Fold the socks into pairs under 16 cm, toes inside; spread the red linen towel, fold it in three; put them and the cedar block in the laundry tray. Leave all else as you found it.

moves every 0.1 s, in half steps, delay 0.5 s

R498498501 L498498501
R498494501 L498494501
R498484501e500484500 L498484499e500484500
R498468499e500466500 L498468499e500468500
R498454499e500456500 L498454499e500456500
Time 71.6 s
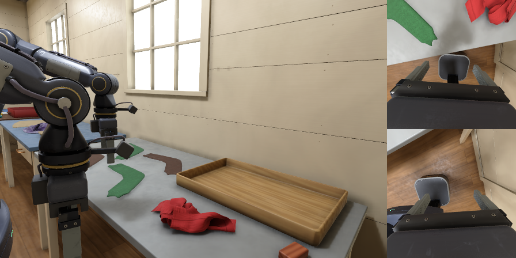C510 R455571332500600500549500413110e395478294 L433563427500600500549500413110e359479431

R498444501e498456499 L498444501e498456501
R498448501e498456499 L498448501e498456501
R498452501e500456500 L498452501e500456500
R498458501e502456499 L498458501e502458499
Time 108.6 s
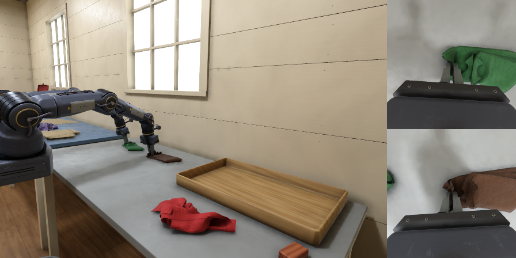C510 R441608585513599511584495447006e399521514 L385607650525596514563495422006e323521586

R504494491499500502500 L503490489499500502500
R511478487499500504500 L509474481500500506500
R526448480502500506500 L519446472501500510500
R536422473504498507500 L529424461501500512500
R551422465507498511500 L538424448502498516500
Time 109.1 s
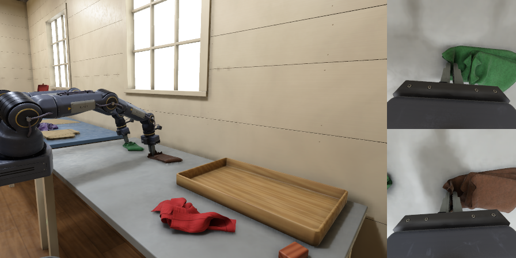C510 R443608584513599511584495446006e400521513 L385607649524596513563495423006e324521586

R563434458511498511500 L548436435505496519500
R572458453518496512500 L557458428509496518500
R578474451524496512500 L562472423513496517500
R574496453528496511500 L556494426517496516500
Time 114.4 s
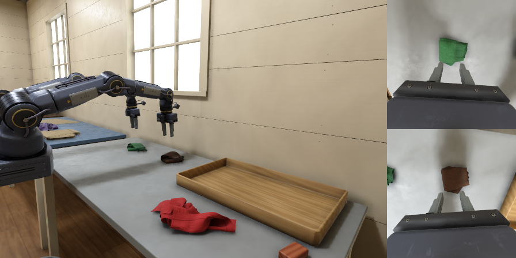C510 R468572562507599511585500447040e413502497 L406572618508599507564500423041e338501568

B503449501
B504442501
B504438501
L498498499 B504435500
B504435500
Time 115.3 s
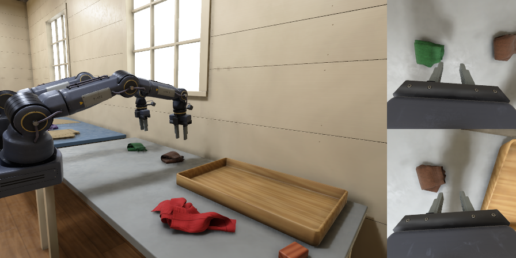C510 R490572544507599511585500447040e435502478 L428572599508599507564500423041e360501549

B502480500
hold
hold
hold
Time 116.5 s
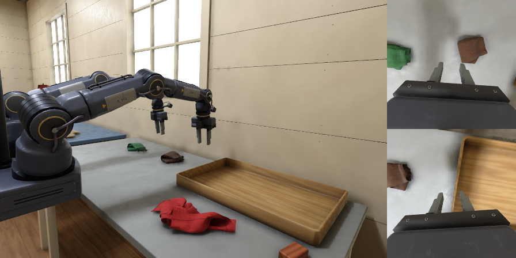C510 R517572521507599512585500447040e461502455 L455572577508599507564500423041e387501527

R517508373496432501500 L514504372499526502500
R518510369496428501500 L515506365499528502500
R519510366494426502500 L515508365499530504500
R517512365494424500500 L514508363501530504500
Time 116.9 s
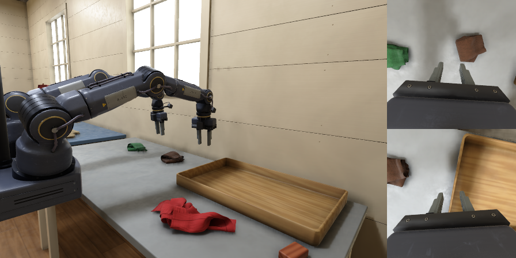C510 R517572517506599511588500453040e462499452 L455572573508599507562500422041e387498525

R518510369496426499500 L513508368501528502500
R518510369496426499500 L513506368499528502500
R516510369495428497500 L514506370499528502500
R516512369495426495500 L515508367501528504500
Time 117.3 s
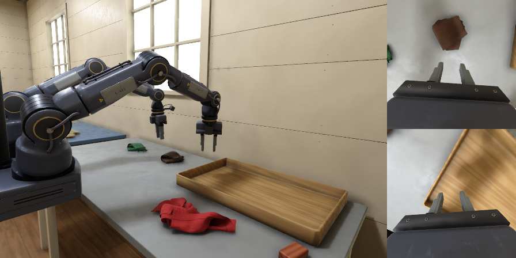C510 R521574493500599510600500496040e468489435 L459573549507600505547501412041e387486516

R517510367495426495500 L515508365501528504500
R518512370497428497500 L515508367501528502500
R517518373497430497500 L513508368501528502500
R516530384497436497500 L513508366501528502500
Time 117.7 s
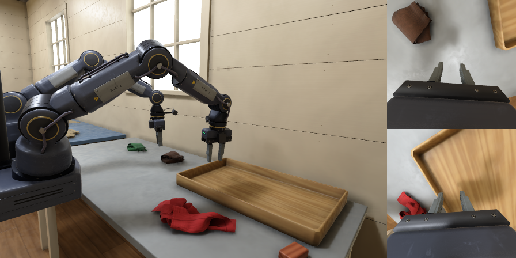C510 R525577465496600506587501549040e472485417 L462575520506600504528502404041e390480505

R511558406499452496500 L513506368501528502500
R507580429499468498500 L515508367501528504500
R504574455499484498500 L514508370501528504500
R503554472499492498500 L515510365501530502500
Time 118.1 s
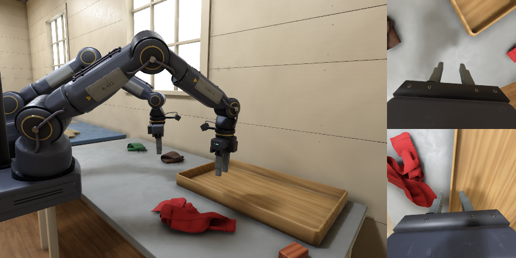C510 R529580437498600501551501586040e472483401 L466577492504600504507503400041e395480493

R499524488 L513514376501528502500
R497508497500498500500 L511528381501526502500
L509558404500520500500
L507580428499518498500
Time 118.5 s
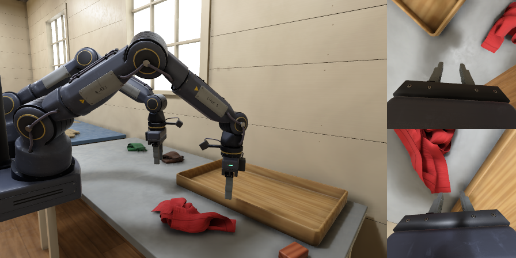C510 R532591417499600499518501598040e474488390 L469579465503600504487504401041e400484478

L504576455499512498500
R498496501 L501554473500508500500
L499526488
hold
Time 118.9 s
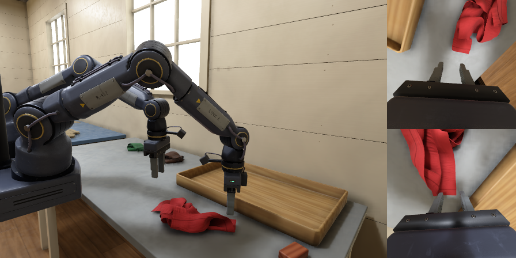C510 R533599413500600499514501599040e476492389 L473583438501600505467505406041e405493463

L498498501
hold
hold
hold
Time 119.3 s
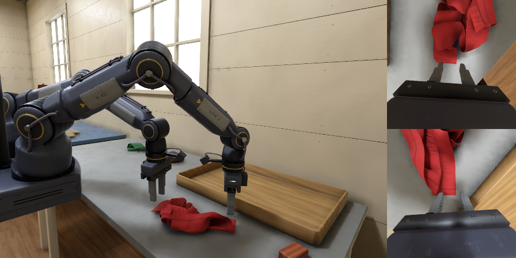C510 R533599413500600499513501599040e476492389 L474598427502600505458505409041e408506454

hold
R499496502 L497498503
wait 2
R496498499
hold
R498502499 L498502501
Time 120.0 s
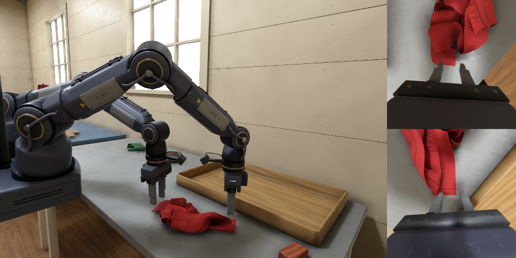C510 R533599413500600499513501599040e476492389 L474599426502600505458505409041e408508454

R498510501 L498508501
R498520501 L499518502
R500528500 L499528502
R500532500 L499532502
R500532500 L499532502
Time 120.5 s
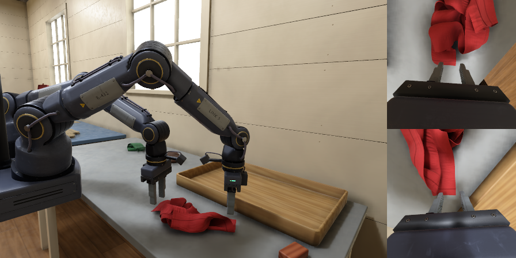C510 R533599414500600499513501599040e476492389 L474599426502600505458505409041e408507454

R498526501 L499526504
R498518501 L497518503
R497510497500500500488 L497510503499500498486
R496504493 L500504506
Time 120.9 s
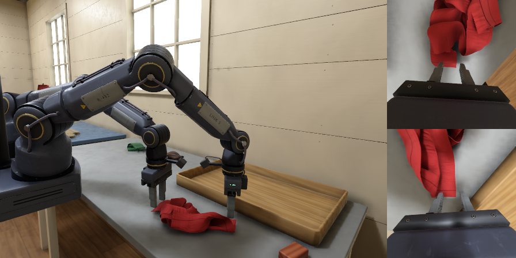C510 R533603414500600499513501599040e477495389 L475603427502600504458505409041e409510454

R495504489500500500474 L501504510500500500473
R494504485 L501504512
R495504489502500499490 L499504511501500502490
R495504489502500499493 L501504512501500502492
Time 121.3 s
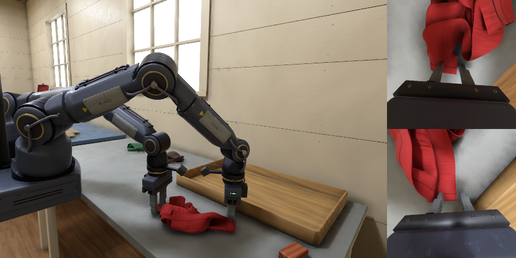C510 R534609414500600499514501599040e479499390 L475608427502600504458505409040e410514454

R494504487500500500493 L501504512501500502493
R494504485501500502492 L499506513
R494504487501500502493 L499506511
hold
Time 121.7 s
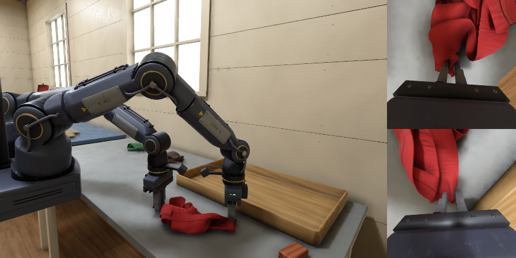C510 R534609411500600499514501599014e479499389 L476608429503600504458505409015e410514455

hold
hold
hold
hold
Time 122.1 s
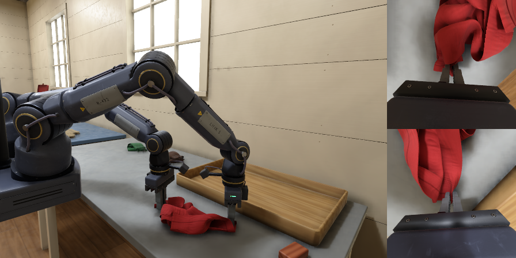C510 R533609409500600499514501599004e478498387 L477608431502600505458505409009e410515456

hold
R494488502 L493488506
R494466502 L492466510498500501500
R494424502500500500495 L490428515496500501500
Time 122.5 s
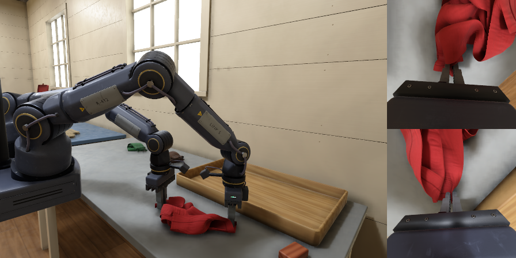C510 R533609408500600499513501599004e478498387 L477608432502600504458505409009e410515456

R492390502 L486394518496500501495
R492374500 L483376521496500501500
R492372500502504499500 L481374528497502503500
R490376501502508499500 L479378537497504503500
R488384503500514500500 L473384545499508502500
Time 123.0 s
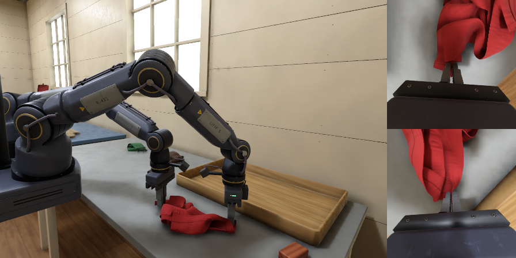C510 R533606408500600499514501599003e477496387 L477605433502600504458505409005e410512457

R486392502500522500500 L466392557499512502500
R484396502500528500500 L459396569500514500500
R482400503500534500500 L455400579500516500500
R480406503501536502500 L452406582501520502500
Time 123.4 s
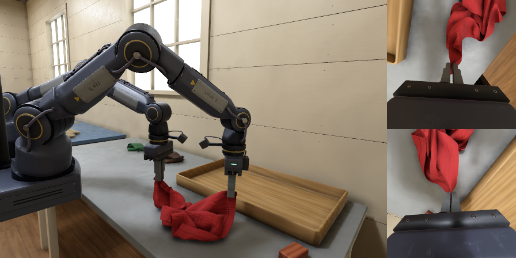C510 R532582409500600500515500599002e469482385 L474581437501600501458502409005e405494464

R482406503500538500500 L453408586501520502500
R480408503500538500500 L451410586500520500500
R474416511500534500500 L449416587500518500500
R468426521500530500500 L445426588500516500500
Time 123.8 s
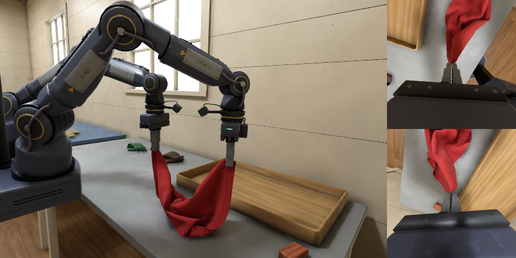C510 R530558409501600500529500596002e460471385 L468558449501600500451500413002e396478474

R459440540500524500500 L439440594500514500500
R450456558500518500500 L433456595501510502500
R438474575 L426474599
R429486588500504500500 L422486602
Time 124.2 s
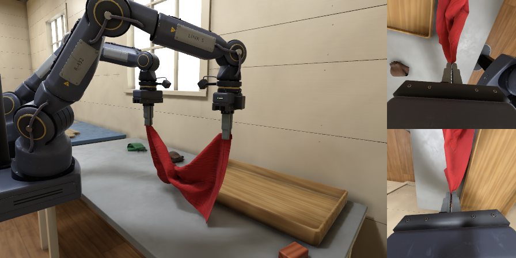C510 R526539410500600500553500585002e452464386 L458539467500600500439500421002e383466486

R423494596 L419494603
R420496601 L415496606
R420496601 L417498606
R424496600 L419498603
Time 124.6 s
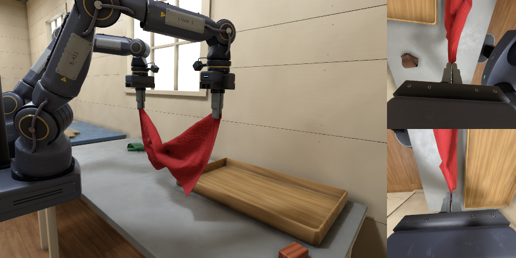C510 R518526418501600500568500573002e446459388 L446526486500600500431500427002e368458497

R424498600501500502500 L417498606
R422498600 L415496606
R420496601 L417496606
R424496600e522510544 L419498605
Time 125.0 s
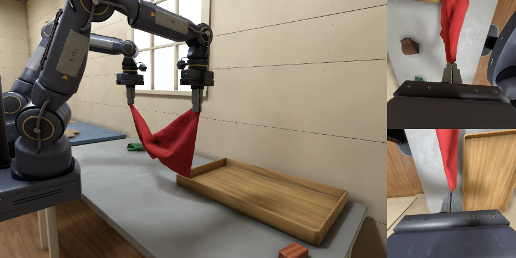C510 R503525437501600500569500572002e441455390 L430524508500600500431500428002e352454505

R429500605 L426500608
R439502608 L433502612
R452504613 L451506615
R464508618 L461508621
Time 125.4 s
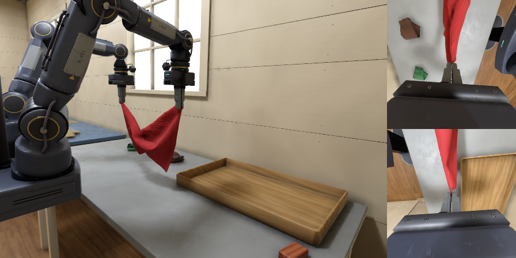C510 R487524459500600500569500572002e442455396 L413524530500600500431500428002e338453508

R479514620 L477512620
R488514615 L489514617
R493514604 L493514604502502499500
R498512582 L497512580
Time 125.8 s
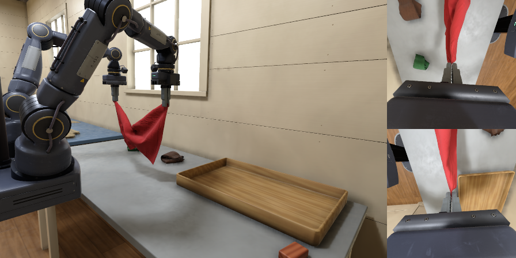C510 R473524480500600500569500572002e446458407 L398524553500600499431499428002e332454512

R497506551 L497506551
R498502530 L498502532
R499500511 L499498513
R501500502
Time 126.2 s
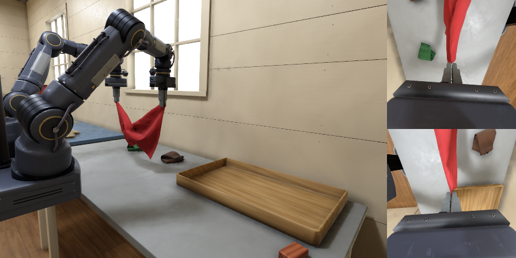C510 R468527506500600499569501572002e450466430 L392527579499600499431499428002e338461522

hold
hold
hold
hold
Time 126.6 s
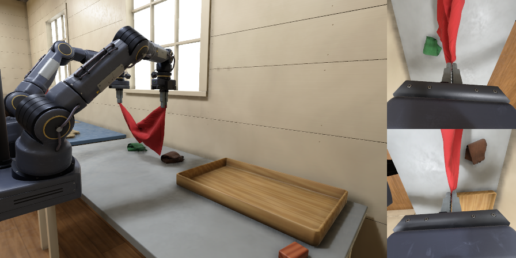C510 R467529519500600500569500572002e450472442 L391529592500600500430500428002e343468530

R501498496 L501498496
R503498495 L503498495
L503498495
hold
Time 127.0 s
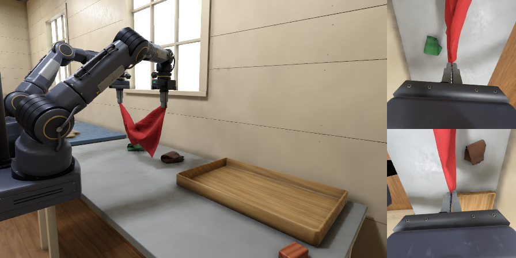C510 R467529520500600500569500572002e449473443 L391529592500600500430500428002e343469530

hold
hold
hold
hold
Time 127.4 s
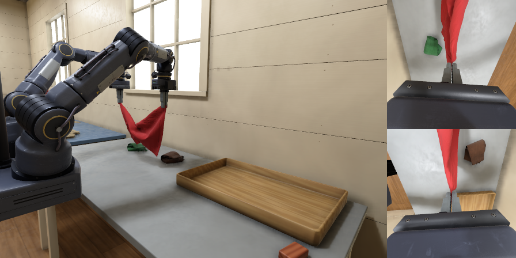C510 R468529520500600500569500572002e450473443 L392529592500600500431500428002e343469530

hold
hold
hold
hold
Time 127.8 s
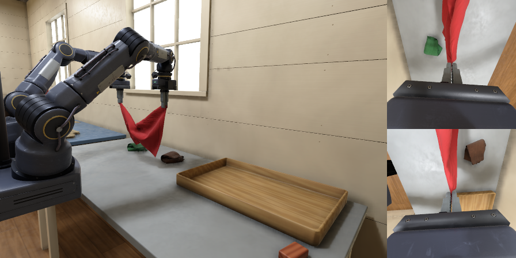C510 R468529520500600500569500572002e450473443 L392529592500600500430500428002e344469530

hold
hold
hold
hold
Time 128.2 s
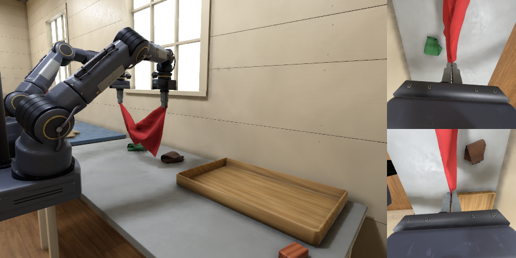C510 R468529520500600500569500572002e450473443 L392529592500600500430500428002e344469530

hold
hold
hold
hold
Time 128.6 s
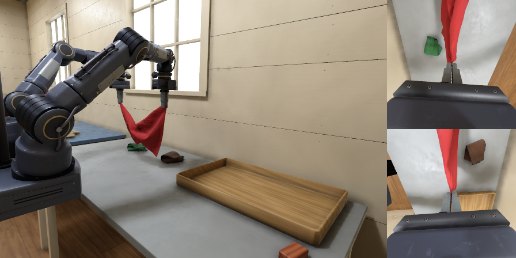C510 R468529520500600500569500572002e450473443 L392529592500600500431500428002e344469530

hold
hold
R498502494 L497500497
R496516485 L488514493
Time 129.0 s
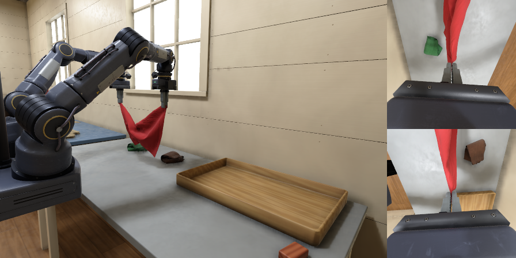C510 R468529520500600500569500572002e450473443 L392529592500600500431500428002e344469530

R493534473 L475534490
R485562452 L455564481
R476584436 L440588471
R461590428 L432596457
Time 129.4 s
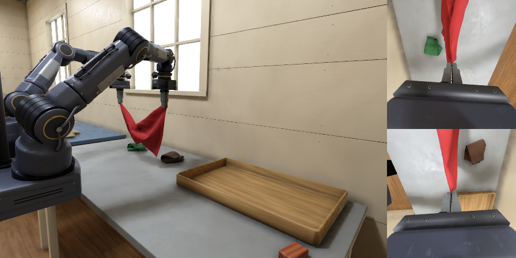C510 R468529520500600500569500572002e450473443 L392529592500600500430500428002e344469530

R449584427 L431594444
R440580425 L428592435
R439576428e500488469 L432588434
R437576428e500492477 L434588433
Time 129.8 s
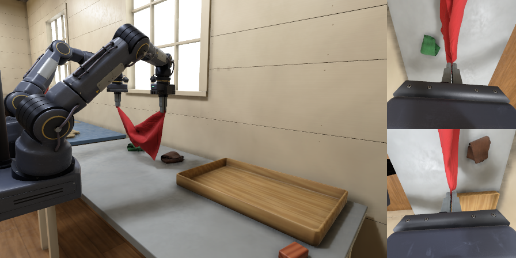C510 R466536514500600500569500572002e451470437 L387537591500600500430500428002e339467529

R436578426 L431590432
R436578424 L429592430
R437574428 L431588432
R437574428 L433590431
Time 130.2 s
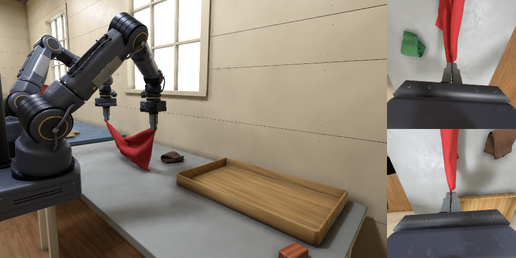C510 R456555500500600500569500572002e452466427 L373557580500600500431500428002e329462525

R440570432 L437586437
R446556440 L445580445
R455542450 L453572451
R467526463 L465554464
